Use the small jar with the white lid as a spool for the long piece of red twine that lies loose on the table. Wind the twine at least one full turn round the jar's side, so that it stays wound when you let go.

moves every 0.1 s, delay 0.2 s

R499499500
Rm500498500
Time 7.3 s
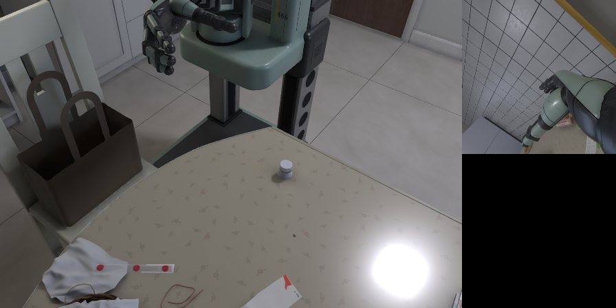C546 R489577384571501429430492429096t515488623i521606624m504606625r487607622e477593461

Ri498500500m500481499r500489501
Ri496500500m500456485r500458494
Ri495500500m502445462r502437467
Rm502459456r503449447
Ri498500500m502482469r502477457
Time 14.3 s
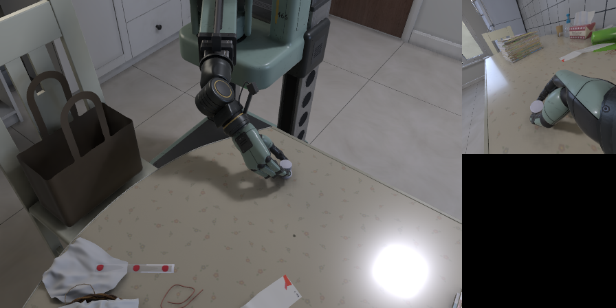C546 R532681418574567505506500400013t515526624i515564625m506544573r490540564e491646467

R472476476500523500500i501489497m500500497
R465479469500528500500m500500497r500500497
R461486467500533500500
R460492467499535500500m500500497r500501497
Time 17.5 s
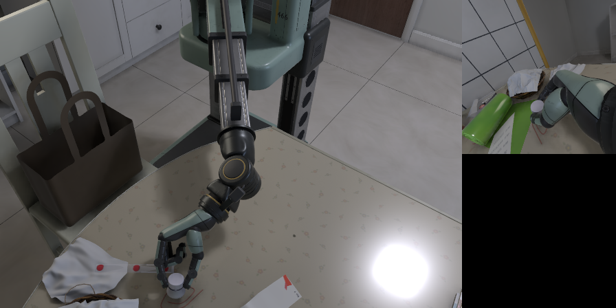C546 R476679342495551414400494502013t515526624i515565625m506545563r490542556e503654412

R499503502
R500501503
R501500506
R502499509
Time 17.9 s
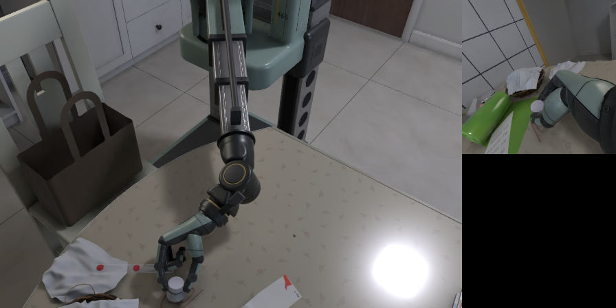C546 R475681343495551414400494502013t515526624i515565625m506545563r490542556e503656412

R503499512502500499500
R504499514503500499500
R506499517505500498500
R506499519506500498500
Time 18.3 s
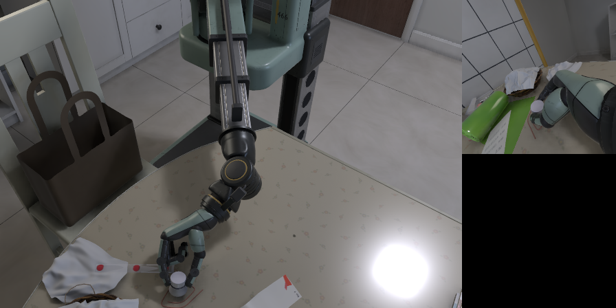C546 R476681346495552415400494502013t515526624i515565625m506545563r490542556e504656415

R507499520507500497500
R506499519507500497500
R505499516508500497500
R503499512508500498500
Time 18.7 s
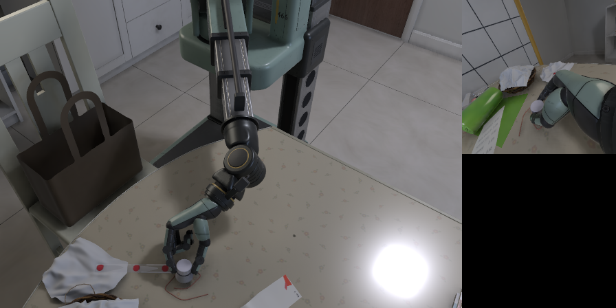C546 R479681353497559419400497502013t515526624i515565625m506545563r490542556e506652421

R502499507507500498500
R500500504505500498500
hold
R499499501
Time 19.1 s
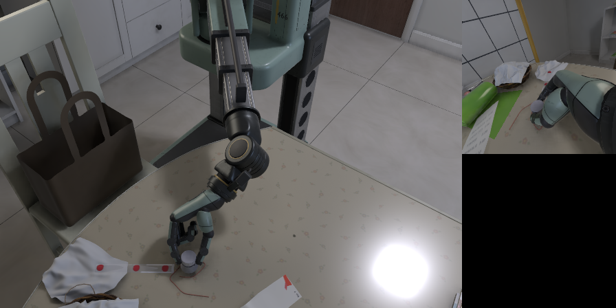C546 R480682357498565424400499502013t515526624i515565625m506545563r490542556e506649422

hold
hold
Rt501510498i501491498m500500499r500501500
Rt501500501i500504501m500500501r500501501
Rt500483503i499523502m500500502r500499503
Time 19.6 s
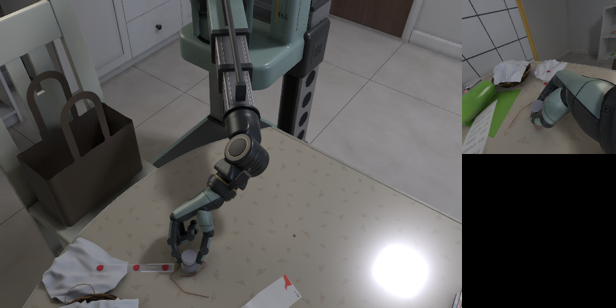C546 R480682357499566425400500502013t515526624i515565625m506545563r490542556e506648422

Rt499469501i499530501m500499507r500499505
Rt499465497i500533497m500498509r500500507
Ri501521496m500499508r500499506
Rr500499505
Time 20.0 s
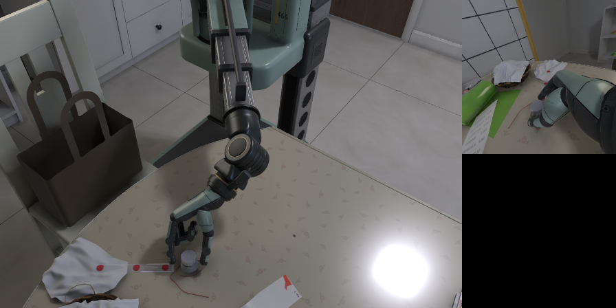C546 R480682357498566425400500502038t515511627i514585628m506544566r490542558e506648422

Rr500498503
hold
hold
hold
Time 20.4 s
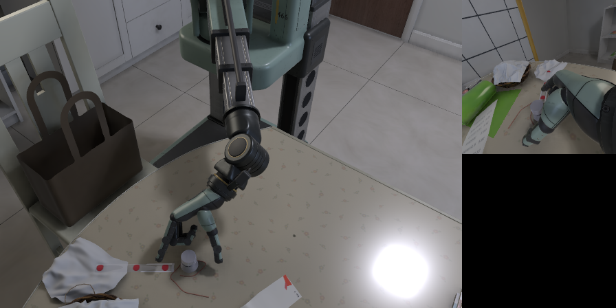C546 R480682357498566425400500502071t515488622i515605624m506543574r490540566e506648422

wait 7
R499494500t500508502i500499501
R499489500t500512502i500495502
R499480499502498500500t500514501i500492501
R499475498504495500500t500511497i500490501
R498476495507488501500t500510491i500490500
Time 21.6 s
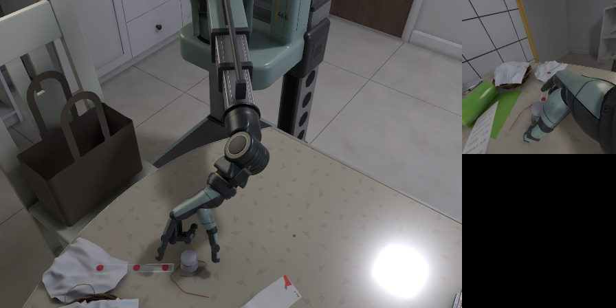C546 R480678357499567425400499501058t515499624i515600625m506543574r490540566e506645422

R498482491511481502500t501511485i500490495
R499490488515475503500t501510486i500490490
R499494486517472504500t501509490i500490485
R500497485518470506500t501509496i501491487
